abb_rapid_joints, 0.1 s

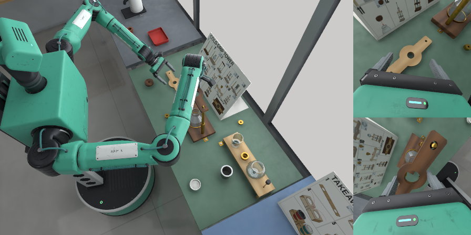R joints 87 10 -81 76 84 -96 -78, 644 30 294, 2 0 -100, -59 -81 -1, 78. L joints 68 74 -109 106 58 -6 -168, 547 359 59, 57 -46 -68, -63 -78 0, 104. Torso joints 641. Base. Camera 514 -610 1215, 2 50 -87, 98 -18 -8
T_ROB_R: MoveAbsJ [86.7,10.0,-81.3,76.3,84.0,-96.3,-78.3], vmax, fine, tool0;
T_ROB_R: g_MoveTo 77.6;
T_ROB_L: MoveAbsJ [67.9,73.9,-109.2,106.4,57.6,-6.4,-167.6], vmax, fine, tool0;
T_ROB_L: g_MoveTo 103.6;
Set_torso [641.0];
Set_base [0.0,0.0,0.0];

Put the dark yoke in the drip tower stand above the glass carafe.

T_ROB_R: MoveAbsJ [85.8,9.9,-81.7,76.3,83.3,-95.7,-78.3], vmax, fine, tool0;
T_ROB_R: g_MoveTo 67.8;
